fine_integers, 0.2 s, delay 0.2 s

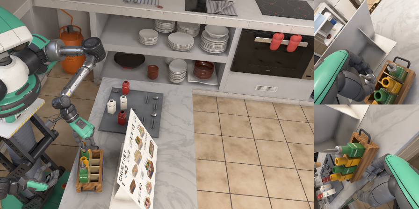R 323 -195 139, -2 100 -7, 68 -4 -74, 30, tips 15 24 125, 21 70 125, 4 69 125, -12 70 122, -28 72 109. L 423 -85 221, 0 1 -100, -99 11 0, 18, tips 15 -29 124, 24 -63 126, 6 -60 125, -10 -43 56, -22 -42 51. Base. Camera 917 -818 1232, -19 73 -66, 94 32 9
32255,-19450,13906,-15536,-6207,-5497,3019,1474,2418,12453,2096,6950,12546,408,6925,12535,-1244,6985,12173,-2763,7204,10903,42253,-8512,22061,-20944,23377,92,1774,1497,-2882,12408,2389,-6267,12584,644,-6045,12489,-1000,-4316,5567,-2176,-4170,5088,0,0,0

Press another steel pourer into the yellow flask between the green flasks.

32255,-19412,13918,-15539,-6207,-5495,3026,1509,2375,12450,2094,6954,12545,408,6920,12538,-1245,6979,12176,-2751,7136,10894,42155,-9295,18520,-21108,23257,-58,306,1778,-5192,11603,2170,-4951,12155,585,-5134,12060,-993,-4277,5578,-2109,-4084,5161,-2,3,4
